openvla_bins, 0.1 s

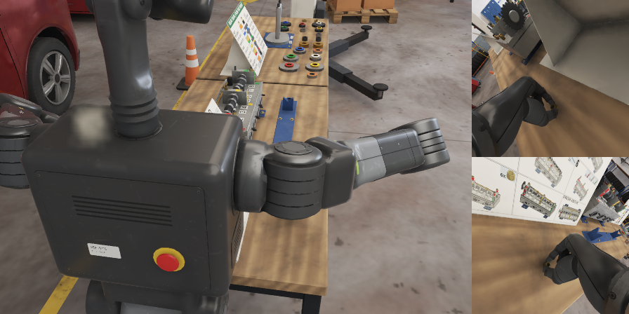R 166 163 1287, 1 83 55, -63 -43 65, 1, tips 15 33 124, 16 56 126, 6 43 70, -10 40 63, -21 39 56. L -223 106 1383, 2 84 55, -58 45 -68, 1, tips 15 -34 124, 16 -56 125, 7 -44 69, -10 -40 60, -21 -40 55. Base. Camera 860, -1 -84 -55

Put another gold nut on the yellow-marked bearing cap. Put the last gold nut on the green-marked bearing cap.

128 122 124 128 128 128 0 128 128 128 129 127 127 128 128 128 128 128 128 128 129 127 128 122 123 128 128 128 0 128 128 128 128 128 128 128 128 128 128 128 128 128 128 128 128 128 128
